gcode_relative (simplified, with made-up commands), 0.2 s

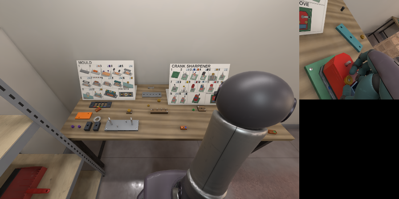R 424 -331 870, -3 -9 -100, 50 -86 6, 13, tips 17 27 107, 17 66 108, 7 44 74, -10 41 66, -22 39 59. Base. Head 0 45. Camera 23 153 1417, 71 0 -71, 0 -100 0

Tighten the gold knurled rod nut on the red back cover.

G91 G1 X0.1 Y0.3 Z-0.5 A0.0 B-0.4 C-2.4 S5.8
M100 (thumb) 0.0 5.1 -0.8
M100 (index) 1.4 -5.0 0.1
